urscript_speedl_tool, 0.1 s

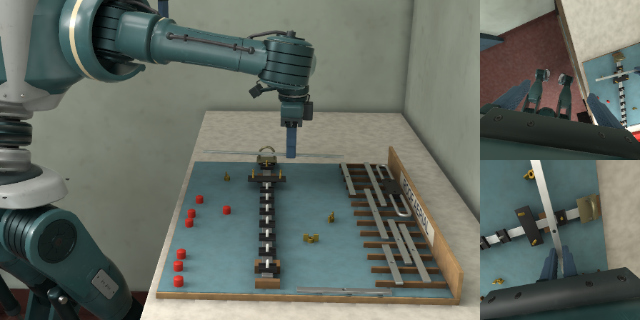R 116 482 1374, 0 100 -1, 11 1 99, 11. L -226 227 1535, 0 100 0, 82 0 -57, 110. Base. Camera 564, 0 34 94, 100 0 0

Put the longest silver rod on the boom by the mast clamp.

speedl(in_tool([0.016, 0.036, 0.005, 0.00, -0.01, -0.11]), a=5) # right
rq_move(255) # right
speedl(in_tool([0.000, 0.000, 0.000, 0.00, 0.00, 0.00]), a=5) # left
rq_move(0) # left
set_base([0.000, 0.000, 0.00])
